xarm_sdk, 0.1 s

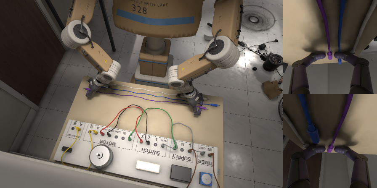R 354 -333 2, 3 -62 -79, 100 5 0, 21, tips 0 -19 130, 0 19 131. L 352 308 1, 8 56 -83, -99 13 0, 20, tips 0 18 129, 0 -18 130. Base. Camera 764 99 890, -44 -12 -89, -20 98 -4
right.set_servo_cartesian([354.3, -333.0, 1.6, -180.0, 38.0, 92.9])
right.set_gripper_position(142)
right.move_thumb(0.0, -19.1, 130.0)
right.move_index(0.0, 18.5, 130.6)
left.set_servo_cartesian([352.2, 308.5, 0.7, -179.8, 34.2, -97.3])
left.set_gripper_position(134)
left.move_thumb(0.0, 18.5, 129.3)
left.move_index(0.0, -18.0, 130.1)
base.move(0.0, 0.0, 0.0)

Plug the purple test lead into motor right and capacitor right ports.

right.set_servo_cartesian([354.1, -332.9, 0.4, -179.9, 38.0, 93.0])
right.set_gripper_position(146)
right.move_thumb(0.0, -19.6, 130.6)
right.move_index(0.0, 18.8, 130.7)
left.set_servo_cartesian([352.5, 309.2, -0.9, -179.7, 34.2, -97.3])
left.set_gripper_position(142)
left.move_thumb(0.0, 19.3, 130.2)
left.move_index(0.0, -18.6, 130.9)
base.move(0.0, -0.1, 0.0)
